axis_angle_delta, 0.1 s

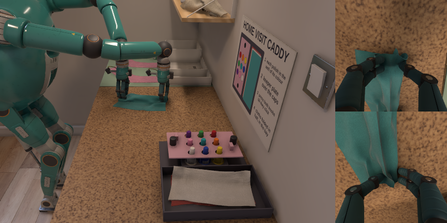R 661 -132 808, 0 2 -100, 25 97 2, 30, tips 0 -24 145, 12 23 146, -12 22 147. L 474 -101 806, 0 -1 -100, 25 97 -1, 31, tips 0 25 146, 12 -23 147, -12 -22 146. Base. Camera 605 -1259 1411, 6 85 -52, 100 -5 3

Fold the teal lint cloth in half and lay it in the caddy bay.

right position: 0.0 0.0 0.0; gripper: 2.8; thumb: 0.0 0.0 0.0; index: 0.0 -0.1 0.0; middle: 0.0 0.0 0.0
left position: 0.0 0.0 0.0; gripper: 3.0; thumb: 0.0 -0.1 0.0; index: 0.0 0.0 0.0; middle: 0.0 0.0 0.0
